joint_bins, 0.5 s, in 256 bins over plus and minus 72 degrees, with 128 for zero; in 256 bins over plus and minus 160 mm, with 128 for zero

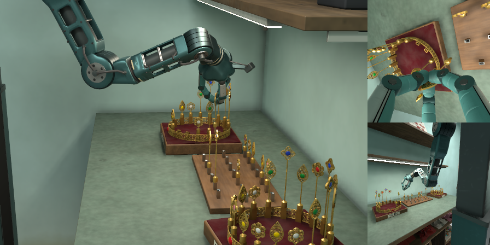R joints 16 20 95 58 -83 138, 544 37 185, 12 45 -88, -71 -58 -40, 0, tips 0 -7 152, 6 3 151, -10 6 152. Torso joints 799. Base. Camera 305 -1393 534, 10 95 -28, 100 -10 1

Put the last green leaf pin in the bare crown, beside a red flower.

103 123 132 95 167 164 0 128 128 128 128 128 128 128 128 128 128 128 128 128
